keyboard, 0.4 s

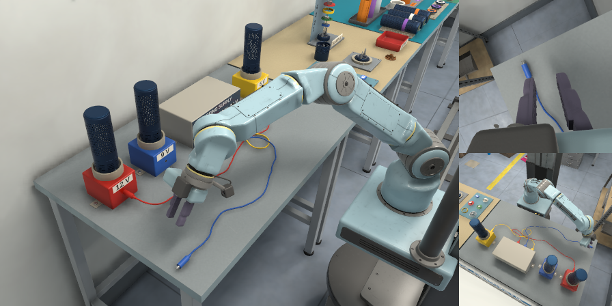R -88 670 604, -37 84 -40, -66 6 74, 25. Camera 773, 2 63 78, 100 -3 0

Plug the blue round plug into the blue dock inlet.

> d20 f33 s22 i4 q11
